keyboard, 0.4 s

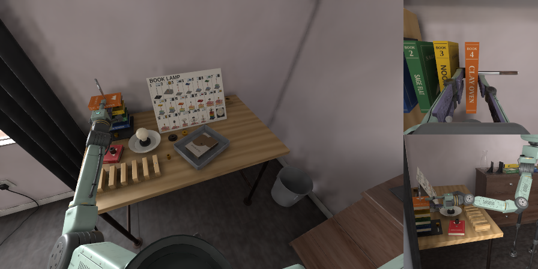R -478 440 658, -30 -1 95, 0 -100 -1, 31. Base. Head -20 44. Camera 621, 0 70 72, 100 0 0

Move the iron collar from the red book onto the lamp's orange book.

> d7 s22 k1
